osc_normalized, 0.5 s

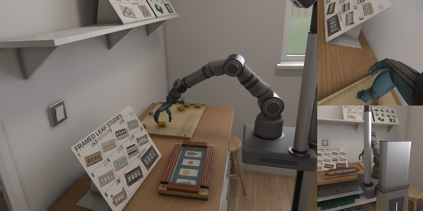R 601 30 101, 0 0 -100, 88 47 0, 54, tips 13 6 105, 18 73 106, 3 72 106. Base. Camera 169 1269 702, 32 -88 -36, -95 -32 -7

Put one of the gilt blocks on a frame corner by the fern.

[0.249, -0.570, -0.060, -0.004, -0.002, -0.359, -0.36, 0.000, 0.000, 0.000, 0.000, 0.000, 0.000, 0.000, 0.000, 0.000, 0.000, 0.000, 0.000]
